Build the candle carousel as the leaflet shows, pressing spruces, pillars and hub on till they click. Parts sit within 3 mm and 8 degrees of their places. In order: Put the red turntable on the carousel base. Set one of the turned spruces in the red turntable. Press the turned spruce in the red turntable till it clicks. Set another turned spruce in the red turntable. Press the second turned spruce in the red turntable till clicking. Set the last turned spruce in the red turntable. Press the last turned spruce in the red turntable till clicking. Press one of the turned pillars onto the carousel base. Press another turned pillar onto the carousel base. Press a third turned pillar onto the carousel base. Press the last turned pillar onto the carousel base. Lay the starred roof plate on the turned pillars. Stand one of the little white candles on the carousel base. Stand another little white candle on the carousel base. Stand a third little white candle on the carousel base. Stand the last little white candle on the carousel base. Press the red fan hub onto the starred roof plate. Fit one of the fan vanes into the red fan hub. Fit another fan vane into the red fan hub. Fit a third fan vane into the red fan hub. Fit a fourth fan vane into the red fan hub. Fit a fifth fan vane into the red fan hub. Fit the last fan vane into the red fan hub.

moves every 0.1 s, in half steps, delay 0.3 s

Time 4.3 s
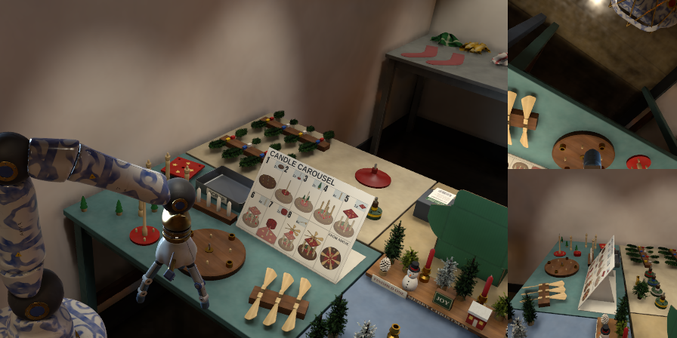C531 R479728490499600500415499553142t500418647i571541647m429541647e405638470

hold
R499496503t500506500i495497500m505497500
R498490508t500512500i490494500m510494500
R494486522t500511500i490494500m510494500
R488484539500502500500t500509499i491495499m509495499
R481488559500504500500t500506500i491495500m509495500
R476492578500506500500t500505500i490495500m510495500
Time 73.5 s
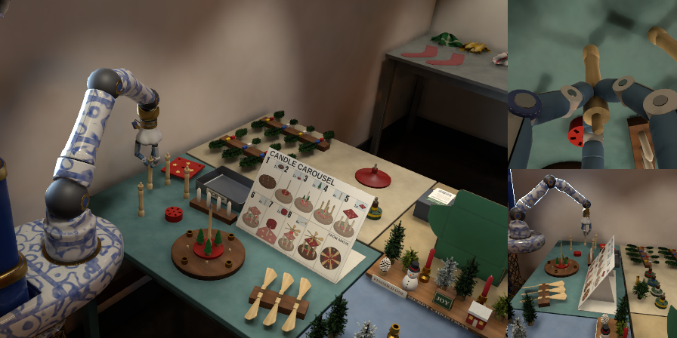C531 R431767690500600499597500523007t500492645i510505645m487508646e411663622

R547478411i460479458m541475457
R547480409
R547482409
R549484410
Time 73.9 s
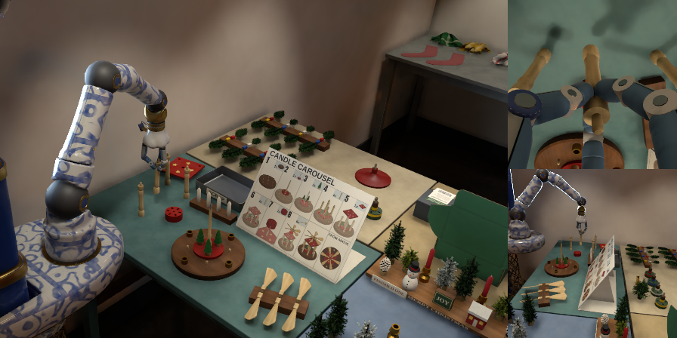C531 R440760673500600500597500523007t500492645i510505645m487508646e414653609

R549488410500498500500
R549490410
R549490410
R549494410497500500500
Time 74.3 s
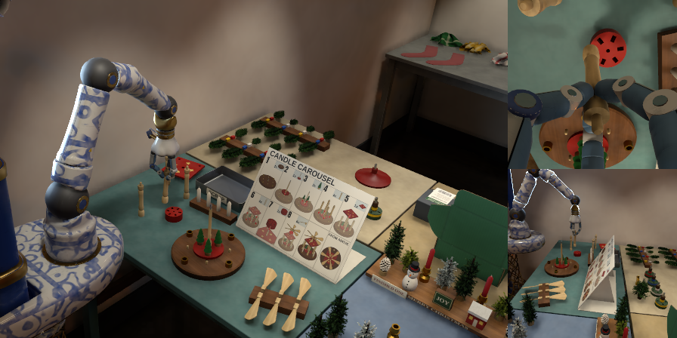C531 R451756652500600500597500524007t500492645i510505645m487508646e415646596

R547498409
R549500408
R547504411497498500500
R539512425
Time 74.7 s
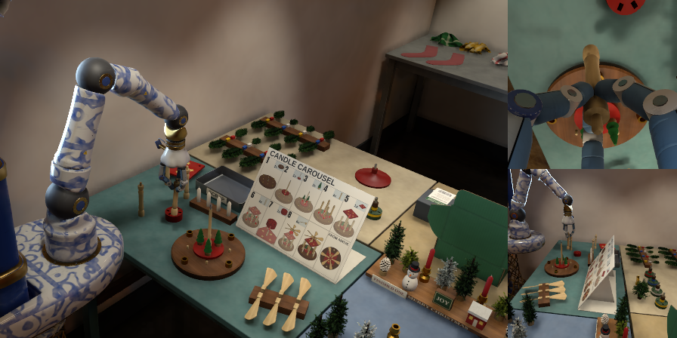C531 R461754633500600501597500525007t500492645i510505645m487508646e415643585

R532518442t499530476i460480459m541476456
R522522462
R512526479
R506524491
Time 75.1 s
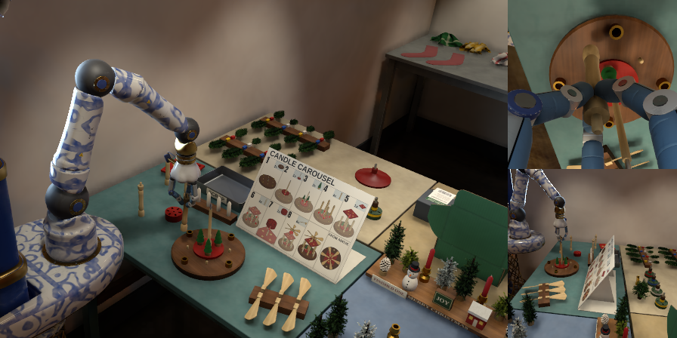C531 R471755614500600500597500526007t500492645i510505645m487508646e417642580

R500520497
R499512498
hold
hold
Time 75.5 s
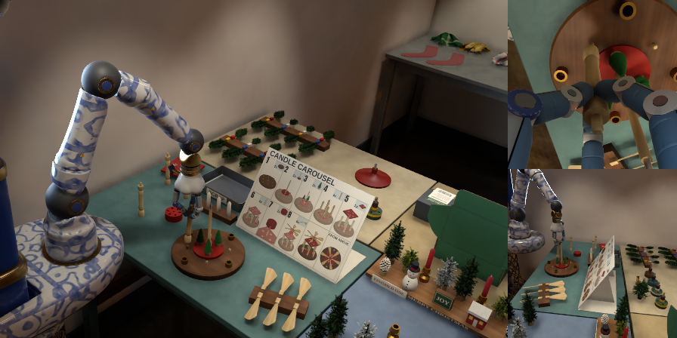C531 R474760608499600500597501526007t500492645i510506645m487508646e420643581

hold
R498502501500500497500
R497504502502500496500
R496504501502500496500
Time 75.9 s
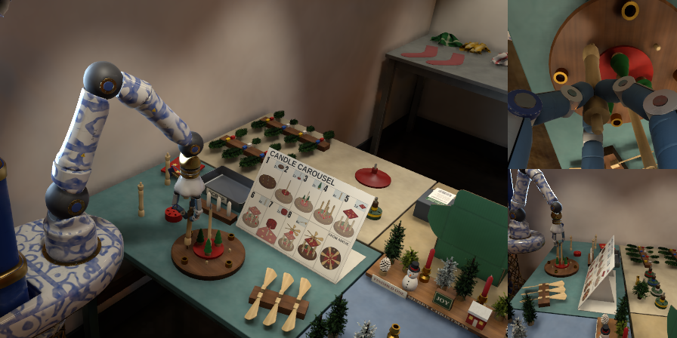C531 R474762608500600499597500526007t500492645i510506645m487508646e421643581

R494506502501500494500t499530477i460481459m542476455
R496506501501500494500
R498504501
R500506500
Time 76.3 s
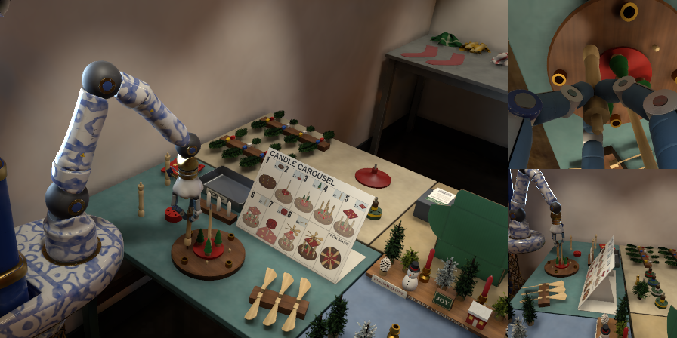C531 R474763608503600500597497526007t500492645i510506645m487508646e420643581

R498508501
R497510500
R500510500
R502510499
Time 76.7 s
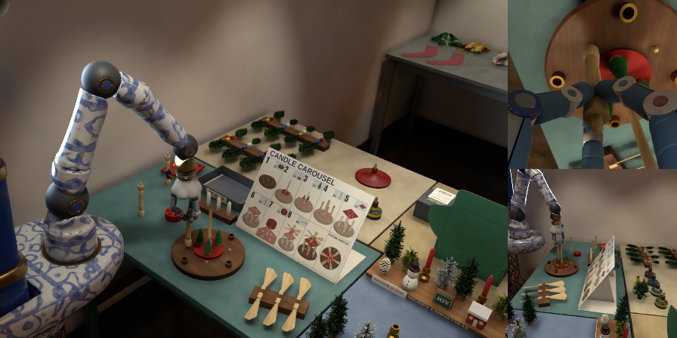C531 R473764608504600501597496526007t500492645i510506645m487508646e420643581

R500508500t499529477m541476455
R500506500
R500506500
hold
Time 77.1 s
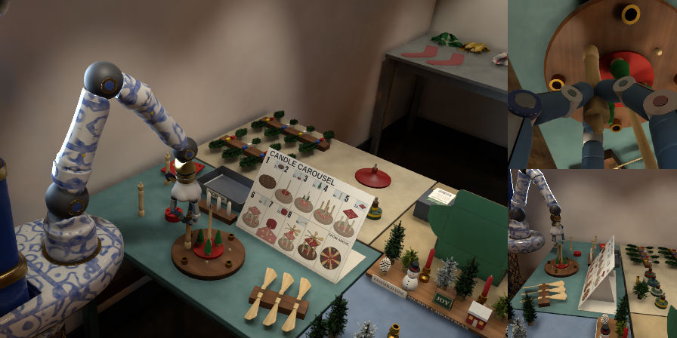C531 R473767608504600501597496526007t500492645i510506645m487508646e421644582

Rt499529478
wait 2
R500506500
R500512500
R500518500
R501522502
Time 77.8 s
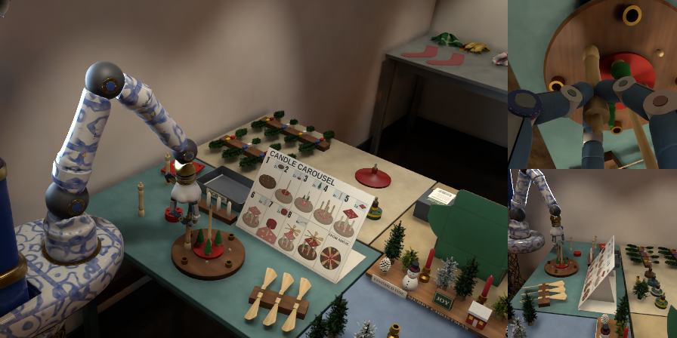C531 R473768608504600501597496526007t500492645i510506645m487508645e422644583

R501528502t500531474i461477458m540476459
R501532502
R501534502
R500530500498500501500
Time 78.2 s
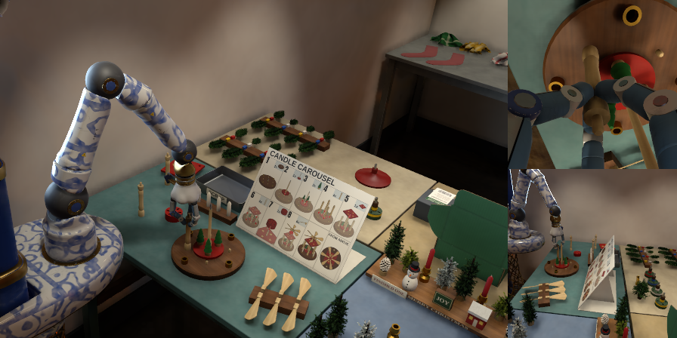C531 R473768608505600501597495526007t500492644i509506645m487508645e422644583

R500522500t500531476i461478459m540476461
R500514500
R500506500
R500500500
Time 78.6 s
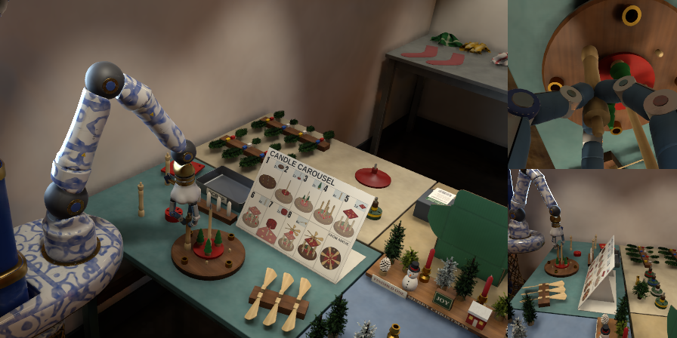C531 R473768608506600501597494526007t500493643i509506645m486508645e422644583

R500500500
hold
hold
Rt500517489i477487483m524486484
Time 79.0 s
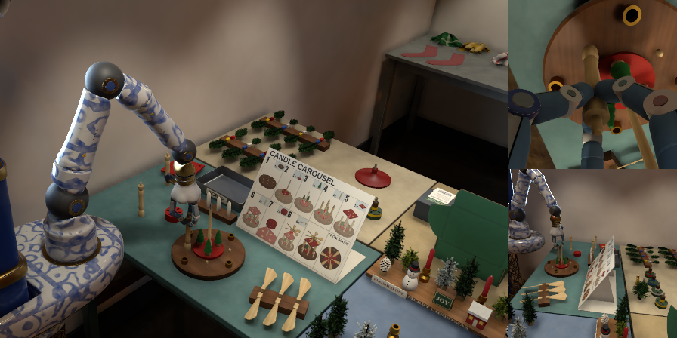C531 R473768608505600500597495526007t500492644i509505645m486508645e421644583

Rt500501500i499500500m501500500
Rt500499500i501500500m499500500
Rt500499500i501501500m499500500
Rt500499499i501500499m499500499
Rt500498499i501501499m499501499
Rt500488501i509506500m493504500
Rt500479502i517510501m486509501
Rt500483502i514508501
